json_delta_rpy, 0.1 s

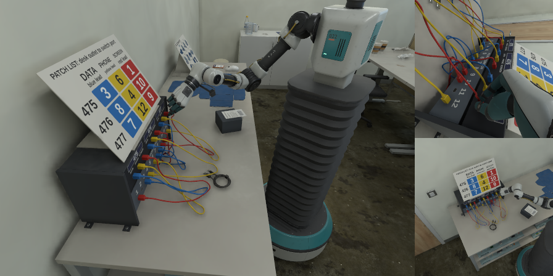R 583 -442 183, 46 -55 -70, 76 64 0, 0, tips 18 39 125, 16 54 126, 6 45 63, -10 43 56, -22 41 51. Base. Camera 1116 294 683, -59 -56 -58, -69 72 0

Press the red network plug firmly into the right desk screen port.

{"arm": {"position": {"x": -0.2, "y": 0.9, "z": 0.2}, "rotation": {"roll": 0.3, "pitch": 0.0, "yaw": 0.1}, "thumb": {"thumb_x": -1.0, "thumb_y": -12.4, "thumb_z": 4.6}, "index": {"index_x": -2.0, "index_y": 13.6, "index_z": 5.5}, "middle": {"middle_x": 0.0, "middle_y": -0.6, "middle_z": 2.0}, "ring": {"ring_x": 0.1, "ring_y": -1.6, "ring_z": 3.1}, "little": {"little_x": 0.0, "little_y": -1.2, "little_z": 3.4}}}
